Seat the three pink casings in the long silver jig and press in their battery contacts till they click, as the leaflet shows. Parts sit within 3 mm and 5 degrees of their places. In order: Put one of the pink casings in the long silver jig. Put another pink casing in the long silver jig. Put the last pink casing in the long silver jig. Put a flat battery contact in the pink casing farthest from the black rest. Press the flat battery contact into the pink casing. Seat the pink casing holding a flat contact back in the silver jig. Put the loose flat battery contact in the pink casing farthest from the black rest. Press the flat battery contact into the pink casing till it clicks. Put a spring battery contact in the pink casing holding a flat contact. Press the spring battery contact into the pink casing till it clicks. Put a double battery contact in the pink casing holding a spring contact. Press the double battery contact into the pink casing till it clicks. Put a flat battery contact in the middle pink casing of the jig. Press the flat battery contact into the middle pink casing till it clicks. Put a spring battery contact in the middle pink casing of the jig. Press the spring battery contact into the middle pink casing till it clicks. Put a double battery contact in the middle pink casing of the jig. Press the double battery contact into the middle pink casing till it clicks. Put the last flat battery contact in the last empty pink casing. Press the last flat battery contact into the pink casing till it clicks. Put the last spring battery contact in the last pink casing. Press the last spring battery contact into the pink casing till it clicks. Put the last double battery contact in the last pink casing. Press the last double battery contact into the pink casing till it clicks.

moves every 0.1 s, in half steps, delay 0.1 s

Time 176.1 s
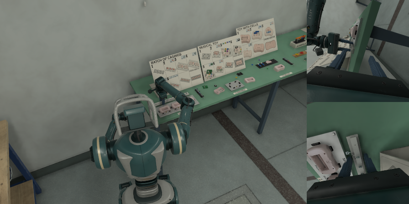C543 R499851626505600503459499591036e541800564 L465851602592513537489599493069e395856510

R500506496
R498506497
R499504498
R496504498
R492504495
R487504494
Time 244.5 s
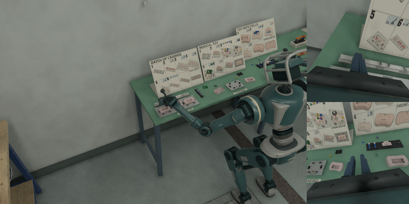C543 R722815696456556570585500553016e807790614 L501840625466556576591500541000e573843544

L582496477e538542470
L587500477e543542466
L588502476e543538466
L586502475e542534469
L581504478499502498500e540530473
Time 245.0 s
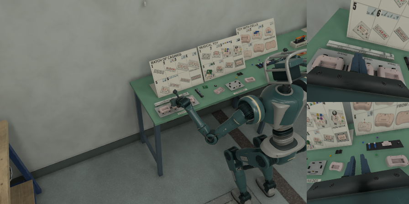C543 R722816696456556570585500553016e807790614 L524839618466556576591500541000e585854535

L562506483e534522479
L538510488
L520510495
hold
hold
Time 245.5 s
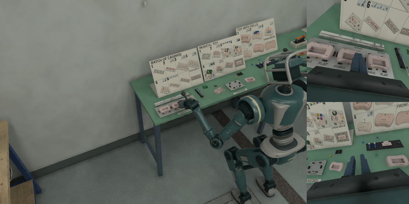C543 R722815696456556570585500553016e807790614 L533841615467556576591500541000e590858532

L500502500
hold
L500504500
L498506501
L498508501
L500508500
L500508500
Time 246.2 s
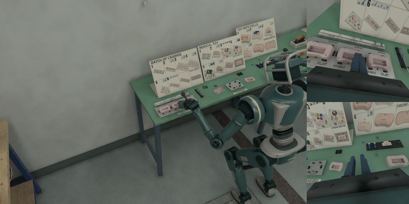C543 R722815696456556570585500553016e807790614 L533842615467556576591499540000e591859531

L500506500
L502506499
L503504501
L501502502
L500506500
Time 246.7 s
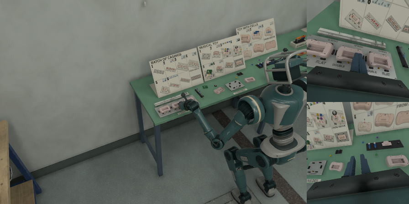C543 R722815696456556570585500553016e807790614 L534844615467556576591499540000e592859531

hold
hold
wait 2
L502498499
hold
L500500500
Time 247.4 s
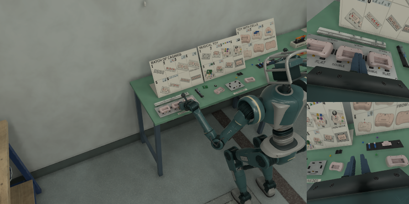C543 R722815696456556570585500553016e807790614 L534844615467556576591499541000e592859531

L500504500
L500504500
L500504500
hold
hold
L500502500503498501500
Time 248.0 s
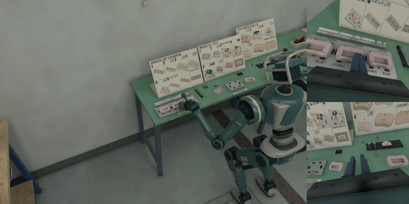C543 R722815696456556570585500553016e807790614 L534844615467556576591500541000e593859531

hold
L498502501503500501500
hold
hold
hold
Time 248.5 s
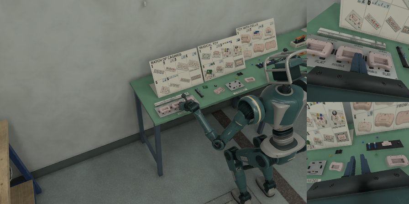C543 R722815696456556570585500553016e807790614 L534844615466554577591499541000e594860530

hold
L500500500
hold
hold
L500500500497500499500
L500500500494500499500
L500500500494500499500
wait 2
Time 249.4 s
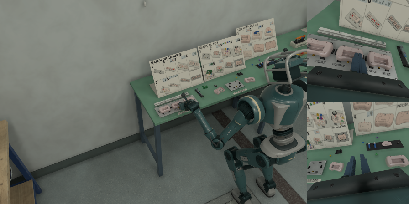C543 R722815696456556570585500553016e807790614 L534844615466557575591500541000e592859531

L500500500500500500522
hold
hold
hold
hold
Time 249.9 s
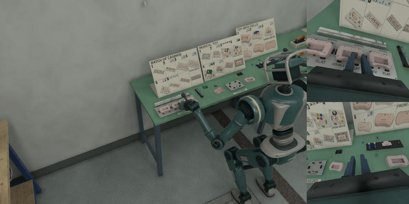C543 R722815696456556570585500553016e807790614 L534844615466557575591500541022e592859531

hold
L501500502
L504498510490500499500
L507498515477500498500
L507500512475498494500
L506500506479498492500
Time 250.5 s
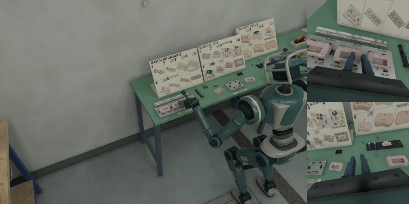C543 R722815696456556570585500553016e807790614 L535844617467565569591503541022e588857533

L504504502487500494500
L500508500
hold
L500500500500500500500
Le504504507
